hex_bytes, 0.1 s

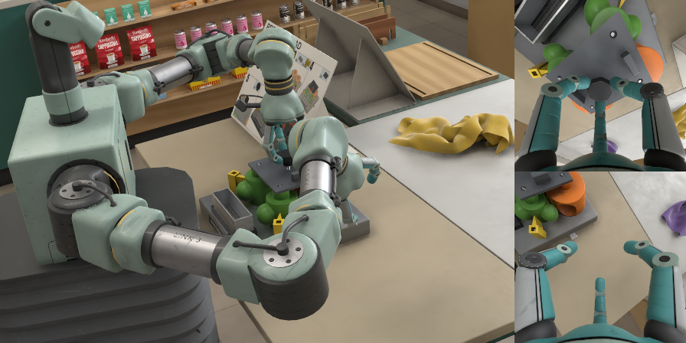R 87 740 1236, 23 77 59, 83 16 -53, 77, tips 0 -46 147, 41 24 147, -40 23 147. L -26 781 1503, 0 100 0, -28 0 96, 34, tips 0 25 146, 22 -12 146, -22 -13 146. Base. Camera 950, -6 48 88, 99 12 0

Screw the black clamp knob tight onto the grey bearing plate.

80080080080080080074B8008008008008008008008008008038057FF800800800DE8800800800800800800800800800800800800
